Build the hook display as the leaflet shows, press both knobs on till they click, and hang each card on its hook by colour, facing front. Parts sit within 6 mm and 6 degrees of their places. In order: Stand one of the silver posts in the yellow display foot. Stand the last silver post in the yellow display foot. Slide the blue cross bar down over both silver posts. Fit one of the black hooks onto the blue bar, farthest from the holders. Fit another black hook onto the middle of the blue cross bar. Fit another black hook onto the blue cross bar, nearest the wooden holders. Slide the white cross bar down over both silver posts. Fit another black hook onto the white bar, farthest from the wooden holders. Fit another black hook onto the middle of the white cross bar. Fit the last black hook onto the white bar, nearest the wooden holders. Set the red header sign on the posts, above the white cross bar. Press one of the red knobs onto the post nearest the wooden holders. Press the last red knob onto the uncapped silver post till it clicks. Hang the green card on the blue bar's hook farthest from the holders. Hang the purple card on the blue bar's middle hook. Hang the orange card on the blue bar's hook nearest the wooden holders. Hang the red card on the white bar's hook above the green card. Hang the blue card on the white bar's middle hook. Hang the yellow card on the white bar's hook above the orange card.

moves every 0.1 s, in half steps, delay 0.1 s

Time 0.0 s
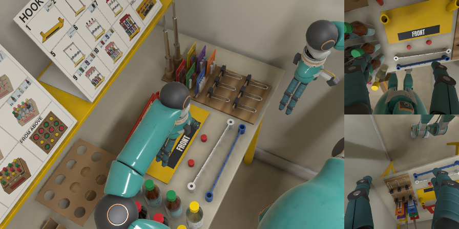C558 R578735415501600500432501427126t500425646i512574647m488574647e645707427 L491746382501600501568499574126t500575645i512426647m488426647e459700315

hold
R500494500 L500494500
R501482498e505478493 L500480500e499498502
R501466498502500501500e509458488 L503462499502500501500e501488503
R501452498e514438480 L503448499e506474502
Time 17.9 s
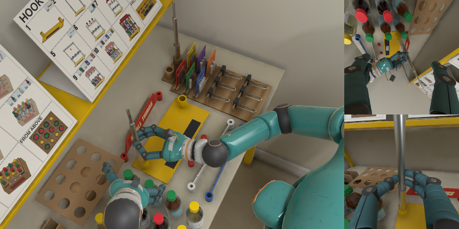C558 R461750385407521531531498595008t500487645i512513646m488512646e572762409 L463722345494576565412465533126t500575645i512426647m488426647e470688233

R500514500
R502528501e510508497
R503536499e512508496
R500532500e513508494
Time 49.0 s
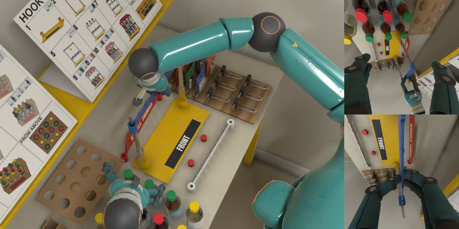C558 R475728416504594535411487543000t500493645i512508646m488508646e545672416 L463722345494576565412465533126t500575645i512426647m488426647e470688233

R501496498
hold
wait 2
R501500503500502500500
R502500505500504500500
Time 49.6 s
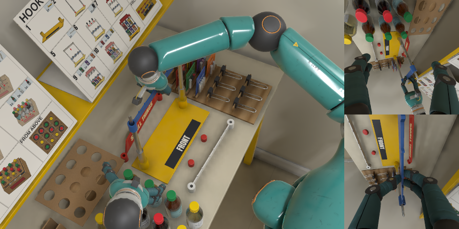C558 R475727416503594535411487543000t500493645i512508646m488508646e545672415 L463722345494576565412465533126t500575645i512426647m488426647e471688233

hold
hold
hold
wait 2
R500506500
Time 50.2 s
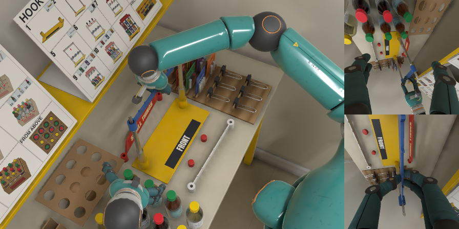C558 R475727416504594535412487545000t500493645i512508646m488508646e545672416 L463722345494576565412465533126t500575645i512426647m488426647e471688233

R498510499
R498514499
R500514500
hold
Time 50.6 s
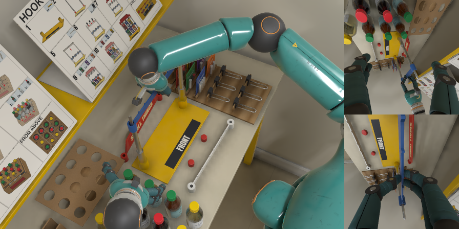C558 R475729416504594535412487545000t500493645i512508646m488508646e545673416 L463722345494576565412465533126t500575645i512426647m488426647e470688233

Ri500483492m500483492
R500500500
hold
hold
R500524500
